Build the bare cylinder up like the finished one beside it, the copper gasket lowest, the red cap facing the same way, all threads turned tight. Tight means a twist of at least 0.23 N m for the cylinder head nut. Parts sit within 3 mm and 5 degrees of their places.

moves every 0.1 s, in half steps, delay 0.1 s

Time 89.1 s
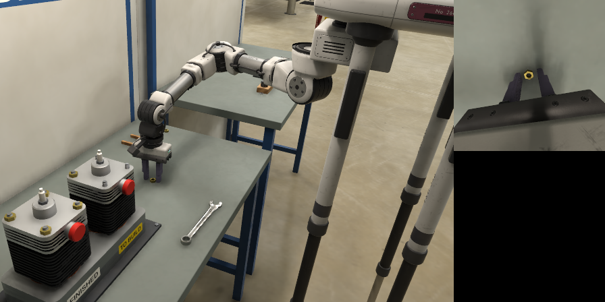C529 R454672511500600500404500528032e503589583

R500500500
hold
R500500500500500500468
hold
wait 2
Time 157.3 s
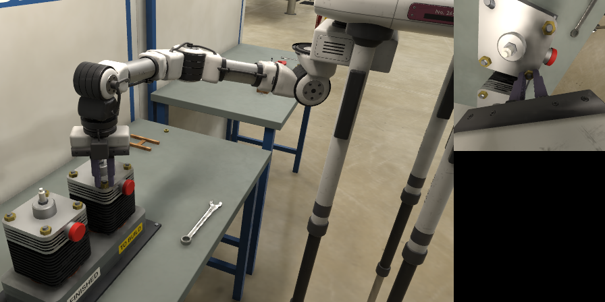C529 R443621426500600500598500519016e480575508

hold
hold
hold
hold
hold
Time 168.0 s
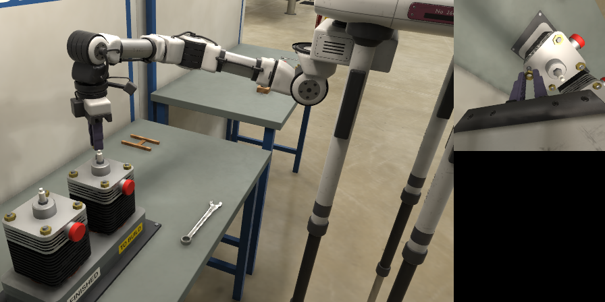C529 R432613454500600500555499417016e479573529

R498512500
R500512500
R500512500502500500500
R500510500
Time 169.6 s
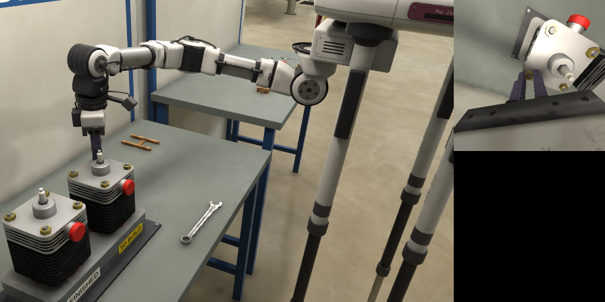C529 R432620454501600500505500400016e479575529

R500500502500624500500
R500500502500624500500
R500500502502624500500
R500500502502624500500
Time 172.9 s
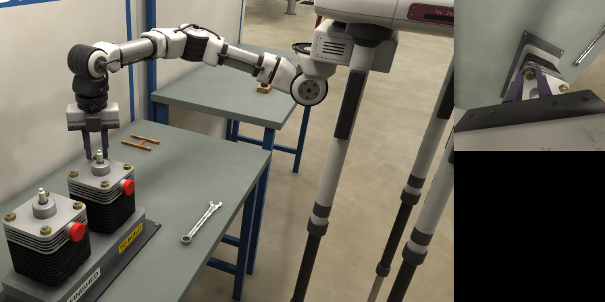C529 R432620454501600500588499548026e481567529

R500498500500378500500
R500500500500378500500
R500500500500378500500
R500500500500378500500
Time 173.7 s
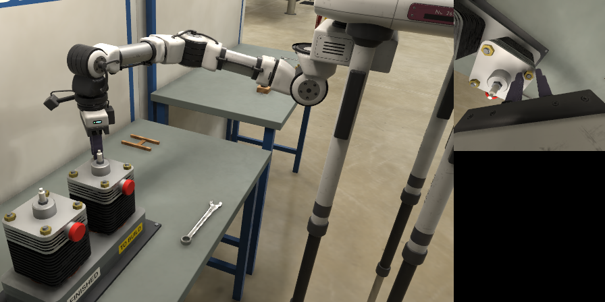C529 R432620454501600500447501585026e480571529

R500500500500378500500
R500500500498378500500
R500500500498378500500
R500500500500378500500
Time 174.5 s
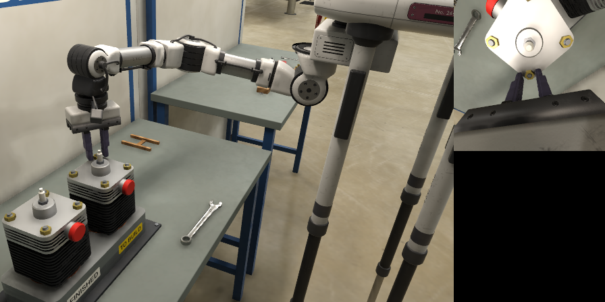C529 R432620454501600500434501425026e479575529

R500500500500378500500
R500500500500378500500
R500500500500378498500
R500500500500386498500
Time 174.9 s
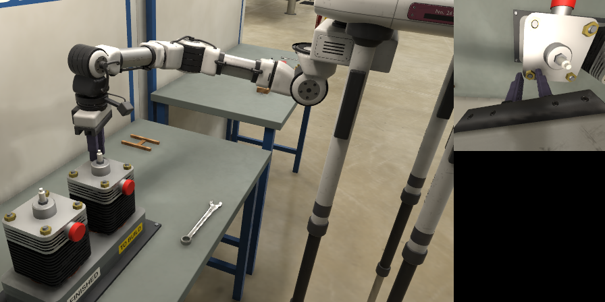C529 R432620454501600500515500401026e479576529

R500500500500426500500
hold
R500500500500496500500
hold
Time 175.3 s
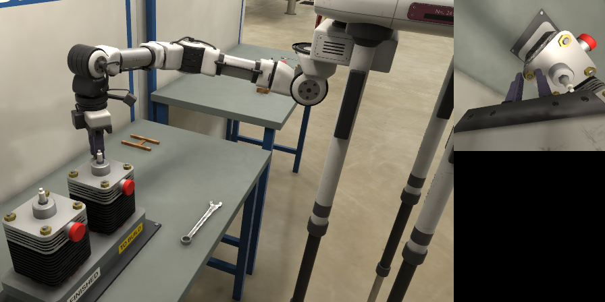C529 R432620454501600500555500417026e479576529

R500500500500500500474
hold
hold
hold
hold
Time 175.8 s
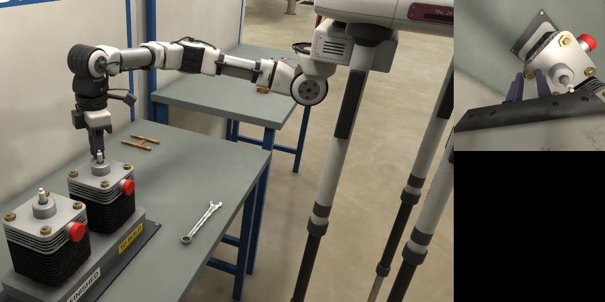C529 R432620454501600500555500417018e479576529

hold
R498500502500508500500
R498500502500548500500
R498500502500592500500
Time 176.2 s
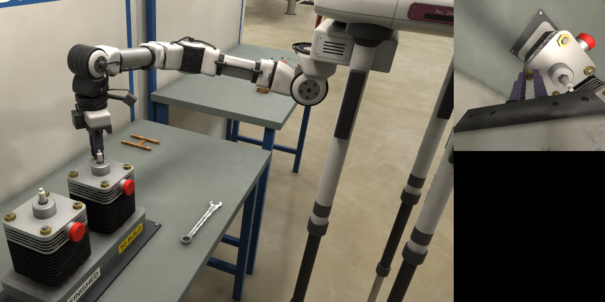C529 R432620454501600500544499410016e479576529

R498500502500618500500
R498502502502624500500e502500502
R498502502502624500500
R498502502502624500500
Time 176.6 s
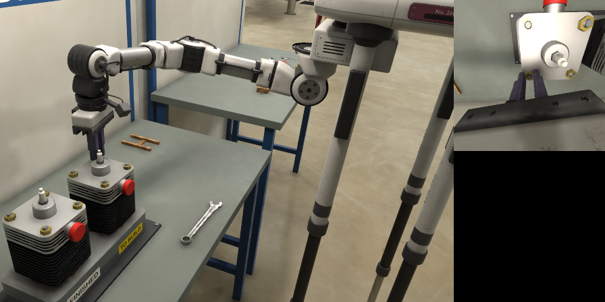C529 R432620454501600500462500407016e479575529

R498502502502624500500
R500502502502624500500
R500502504502624500500
R500502504502624500500
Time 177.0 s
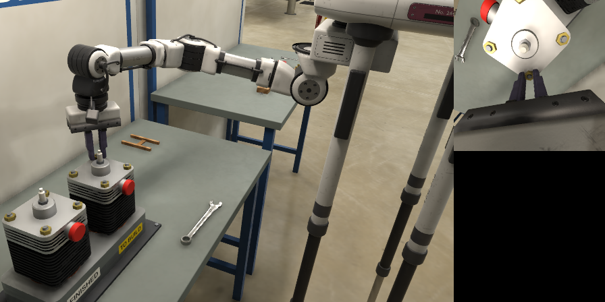C529 R432620454501600500405501470016e479574529

R500502504502624500500
R500502504502624498500
R500502502502624498500
R500502502502624500500e500498498
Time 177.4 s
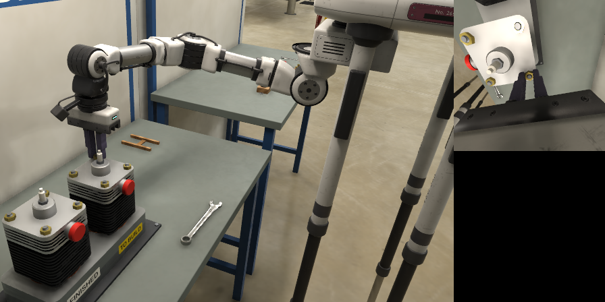C529 R432620454501600500416501554016e480572529

R502502502502624500500
R502502502502622498500
R502502502502622498500
R502502502502622500500
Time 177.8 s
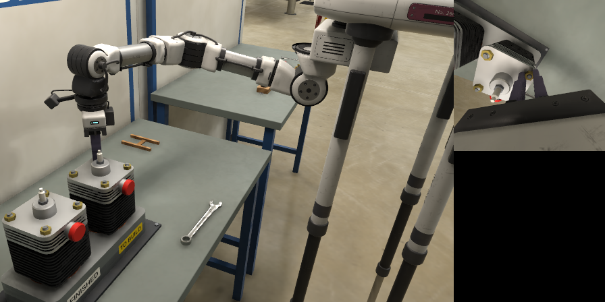C529 R432620454501600500487500599016e480571529

R502502502502624500500
R502502502500624500500
R502502502500624498500
R502502500502622498500
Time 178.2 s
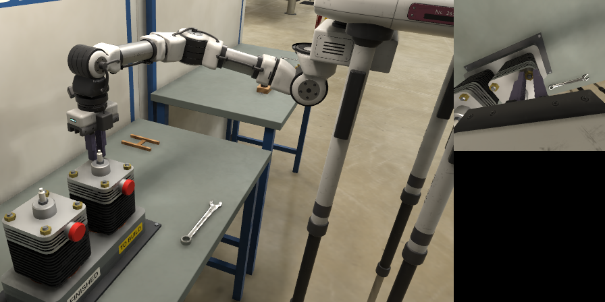C529 R432620454500600500559500581016e480569530

R500502500502622498500
R500502500502614500500
R500502500500574500500
R500502500500530500500
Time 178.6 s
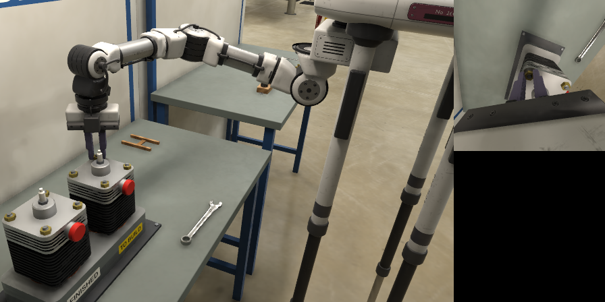C529 R432620454501600500599499511016e481566529

hold
hold
R500502500500498500510
hold
hold
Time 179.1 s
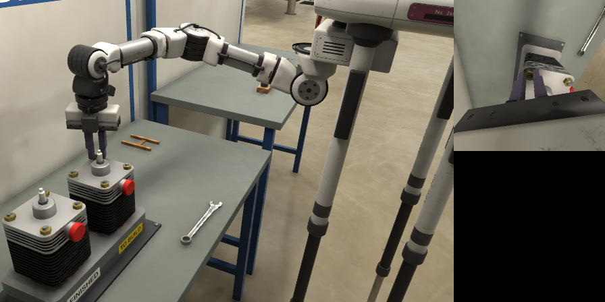C529 R432620454501600500600499506018e481565529

hold
R500498500500492500500
R500498500500452500500
R500500500500408500500
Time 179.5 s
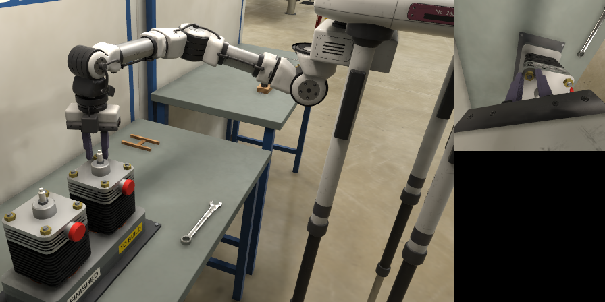C529 R432620454501600500599499512026e481566529

R500502500500384500500
R500500500500378500500
R500500500500378500500
R500500500500378500500
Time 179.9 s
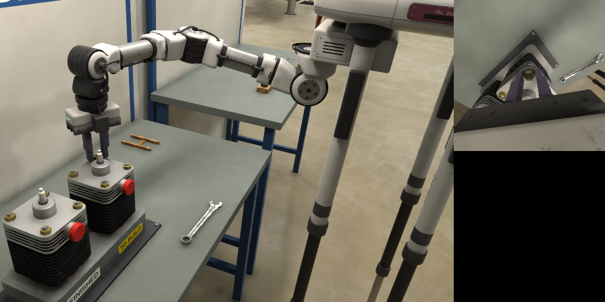C529 R432620454501600500568499573026e481568529

R500500500500378500500
R500500500500378500500e496518500
R500500500498378500500
R500500500498378500500
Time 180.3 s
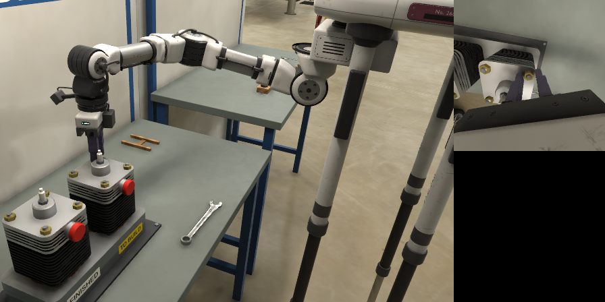C529 R432620454501600500477500597026e480572530

R500498500500378500500
R500500500500378500500
R500500500500378500500
R500500500500378500500
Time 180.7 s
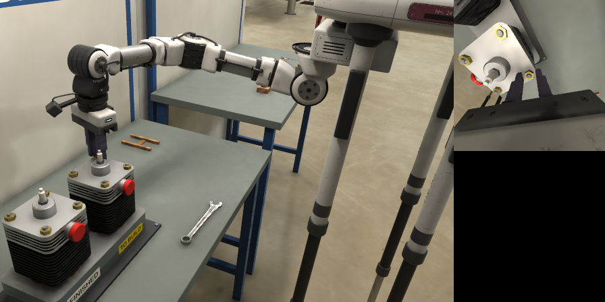C529 R432620454501600500416501554026e480573529

R500500500500378500500
R500500500500378500500
R500500500500378500500
R500500500500378500500
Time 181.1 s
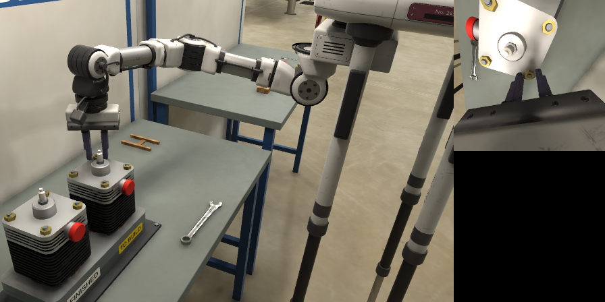C529 R432620454501600500408501460026e479574529

R500500500500378500500
R500500500500378500500
R500500500500378498500
R500500500500378498500
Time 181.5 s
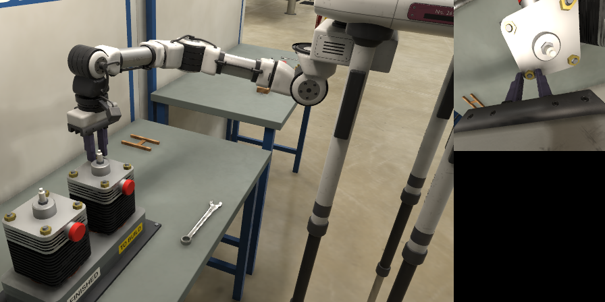C529 R432620454501600500471500404026e479575529

R500500500498378500500
R500500500498386500500
R500500500500426500500
R500500500500470500500
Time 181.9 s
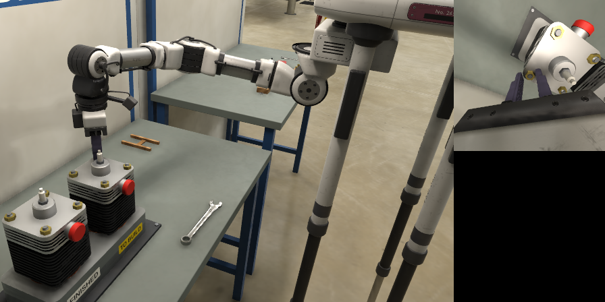C529 R432620454501600500550499414026e479576529

R500500500
hold
R500500500500500500474
hold
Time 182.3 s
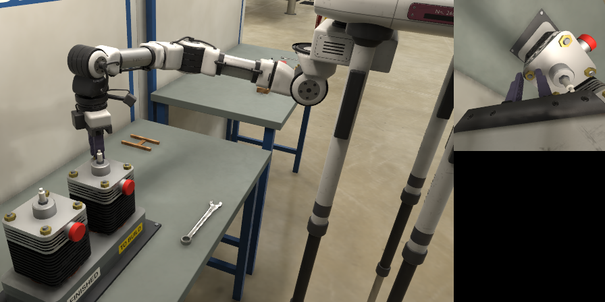C529 R432620454501600500555499417026e479576529

hold
hold
R498500502502510500500
R498500502502550500500e500504498
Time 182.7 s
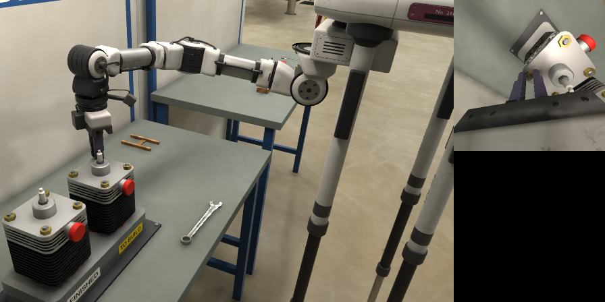C529 R432620454501600500554499416016e479576529

R498500502502594500500
R498500502500618500500
R498500502502622500500
R500500502502624500500
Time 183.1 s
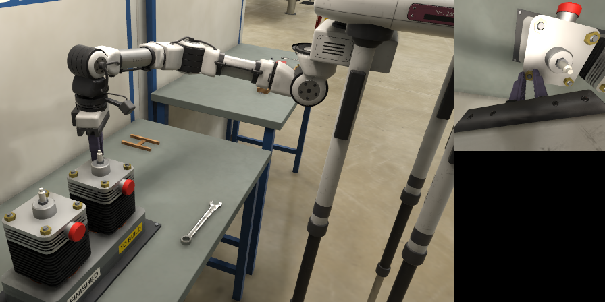C529 R432620454501600500483500401016e479576529

R500500502502624500500
R500500502502624500500
R500500502502624500500
R500500502502624500500
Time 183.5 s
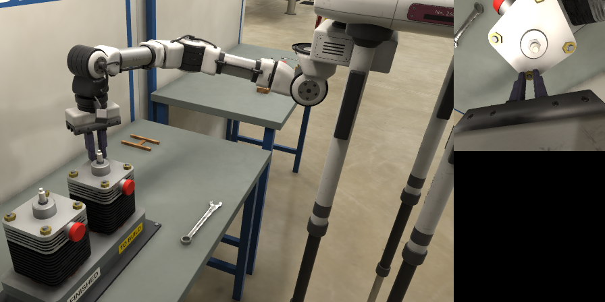C529 R432620454501600499413501450016e479574529

R500500502502624500500e500498500
R500500502502622500500
R500500502502622500500
R500500502502622498500
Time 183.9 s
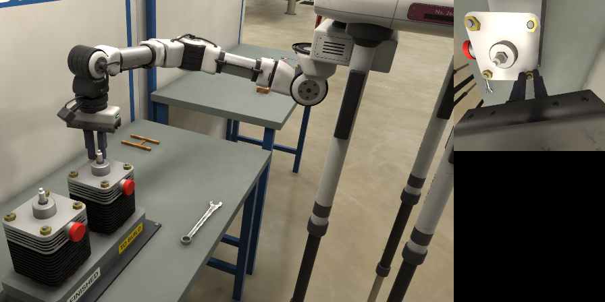C529 R432620454501600499406501534016e479573530

R500500502502624498500
R502500502502624498500
R502500502502622500500
R502502502502622500500
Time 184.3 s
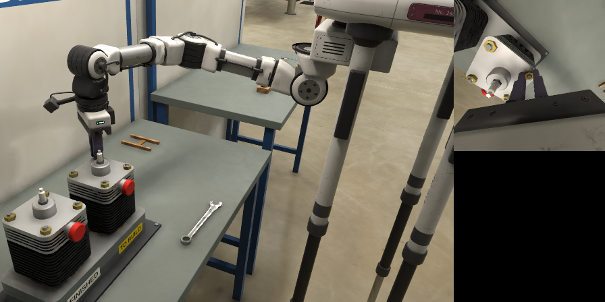C529 R432620454501600500466501594016e480571529

R502502502502622500500
R502502502502622498500
R502502502502622498500
R502502500502622498500e500496496
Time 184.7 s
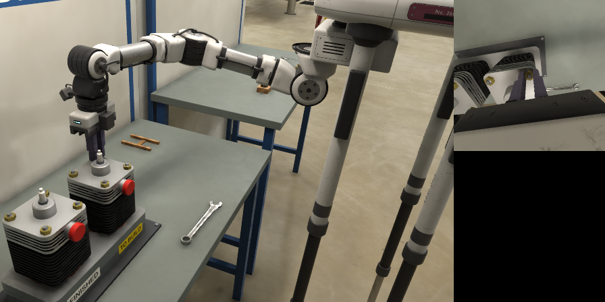C529 R432620454501600500550500586016e480569529

R500502500502622500500
R500502500502622500500
R500502500500614500500
R500502500500574500500
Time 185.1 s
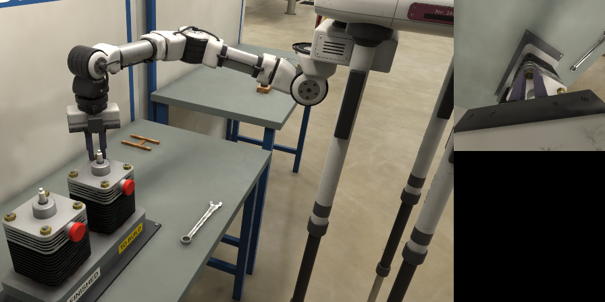C529 R432620454501600500598499519016e481567529

hold
hold
R500502500500500500500
hold
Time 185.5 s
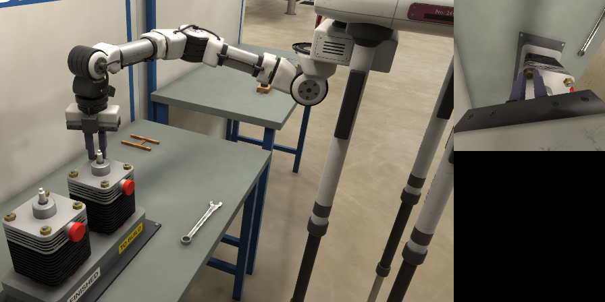C529 R432620454501600500600499506016e481566529

hold
R500502500500498500510
hold
hold
hold
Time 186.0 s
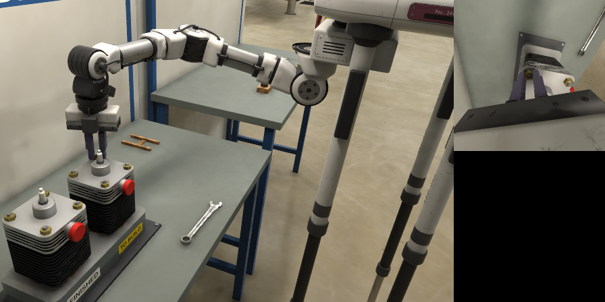C529 R432621454501600500600499506026e481567529

R500498500500492500500
R500498500500456500500
R500500500500416500500
R500500500500394500500
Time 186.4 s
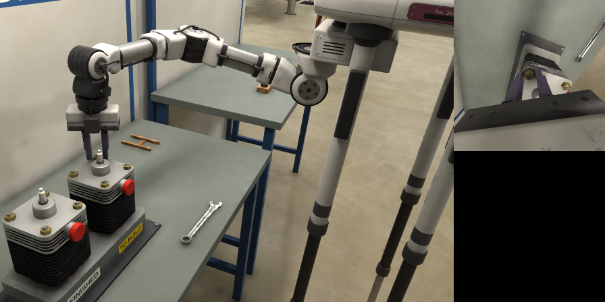C529 R432621454501600500594499535026e481567529

R500500500500392500500
R500500500500390500500
R500500500500390500500
R500500500500390500500
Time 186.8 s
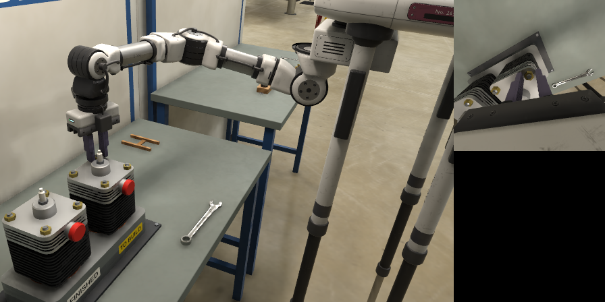C529 R432621454501600500542500591026e480569529

R500500500500390500500
R500500500500390500500
R500500500500390500500
R500500500500390500500
